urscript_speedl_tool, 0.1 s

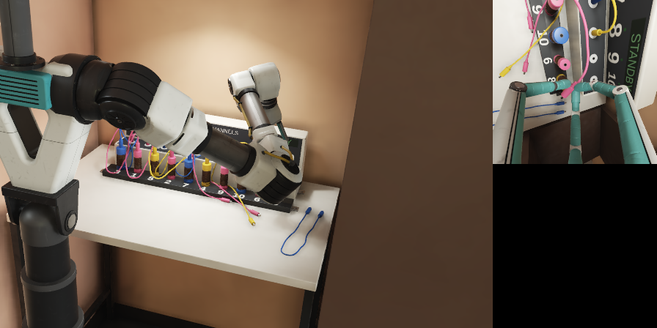R 128 685 1537, 15 93 33, 75 -33 58, 4, tips 0 -14 197, 2 3 196, -5 5 197. Base. Camera 864, 3 43 90, 100 -8 0

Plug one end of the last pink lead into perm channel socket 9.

speedl(in_tool([0.051, 0.048, 0.033, -0.46, 0.70, 1.08]), a=5)
rq_move(204)
set_thumb([0.000, 0.000, 0.000])
set_index([0.000, 0.000, 0.000])
set_middle([0.000, 0.000, 0.000])
set_base([0.000, 0.000, 0.00])
